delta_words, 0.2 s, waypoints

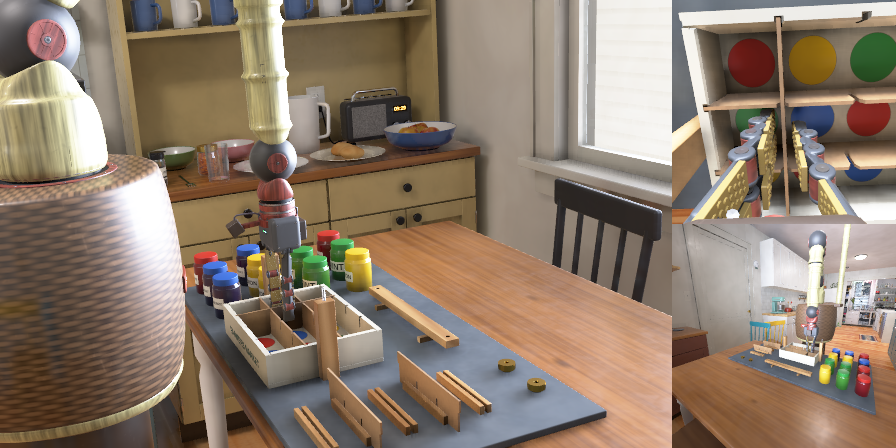R -129 541 1417, 0 100 0, 38 0 -93, 16. Camera 608, -2 26 96, 100 7 0

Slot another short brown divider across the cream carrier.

R right 1 up 11 tipaway 0
